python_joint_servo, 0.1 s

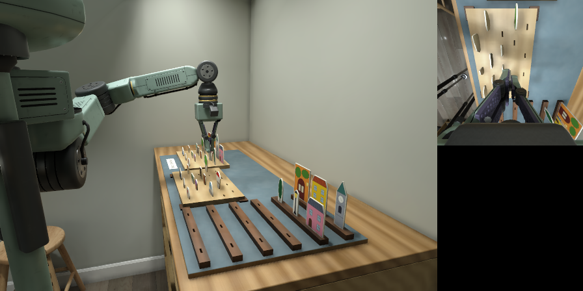R joints -44 106 76 100 72 101 76, 705 -71 157, 0 -1 -100, 71 -71 0, 2. Torso joints 618. Base. Camera -54 -545 369, 84 49 -23, 50 -87 -1
arm.servo_j([-0.770, 1.846, 1.318, 1.738, 1.248, 1.759, 1.321])
arm.gripper.move(0.002)
torso.move(0.618)
base.move(0.000, 0.000, 0.000)

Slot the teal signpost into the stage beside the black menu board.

arm.servo_j([-0.812, 1.836, 1.324, 1.651, 1.281, 1.784, 1.452])
arm.gripper.move(0.000)
